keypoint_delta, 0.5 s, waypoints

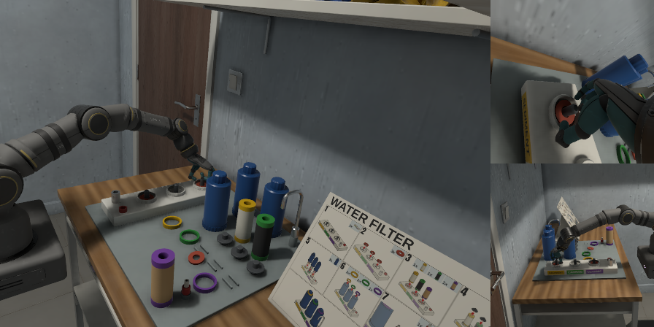R -87 549 1074, 0 100 0, 98 0 -20, 31, tips 13 9 91, 13 70 92, 5 37 61. Base. Camera 608, 5 39 92, 99 -12 0

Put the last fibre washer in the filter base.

R495470485496500501504500499t499500500i500501501m500500501 B500501500
